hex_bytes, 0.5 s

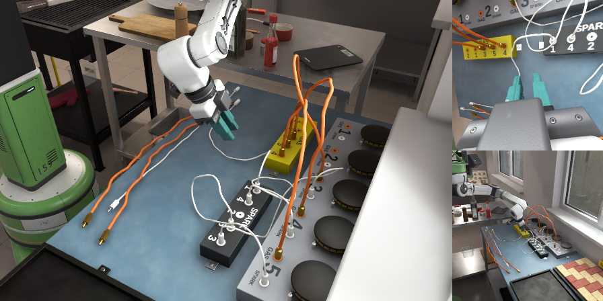R 11 555 796, 47 88 11, -32 29 -90, 22. Base. Camera 721, 0 61 79, 100 -1 0

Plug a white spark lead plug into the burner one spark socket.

6554DB78E87C639C24C53800800800
